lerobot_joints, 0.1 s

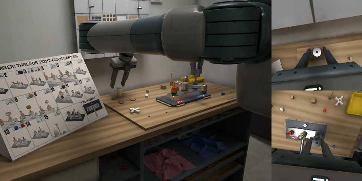R joints 95 45 -92 106 -87 90 -122, 593 -237 144, 0 0 -100, 5 -100 0, 38. L joints 87 20 -96 75 -117 69 -115, 826 102 72, 47 2 -88, 5 -100 0, 55. Torso joints 659. Base. Camera -225 639 398, 81 -50 -29, -53 -85 0
{"right_j1.pos": 94.7, "right_j2.pos": 44.6, "right_j3.pos": -91.6, "right_j4.pos": 106.0, "right_j5.pos": -86.6, "right_j6.pos": 90.4, "right_j7.pos": -121.5, "right_grip.pos": 30, "left_j1.pos": 86.9, "left_j2.pos": 19.6, "left_j3.pos": -95.9, "left_j4.pos": 74.7, "left_j5.pos": -116.5, "left_j6.pos": 68.8, "left_j7.pos": -115.2, "left_grip.pos": 43, "t1.pos": 658.9, "forward.pos": 0.0, "left.pos": 0.0, "turn_left.pos": 0.0}

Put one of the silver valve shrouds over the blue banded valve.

{"right_j1.pos": 93.5, "right_j2.pos": 44.6, "right_j3.pos": -92.1, "right_j4.pos": 106.2, "right_j5.pos": -87.7, "right_j6.pos": 89.4, "right_j7.pos": -121.4, "right_grip.pos": 22, "left_j1.pos": 85.1, "left_j2.pos": 19.2, "left_j3.pos": -96.6, "left_j4.pos": 73.6, "left_j5.pos": -117.8, "left_j6.pos": 67.1, "left_j7.pos": -114.9, "left_grip.pos": 43, "t1.pos": 658.9, "forward.pos": 0.0, "left.pos": 0.0, "turn_left.pos": 0.0}
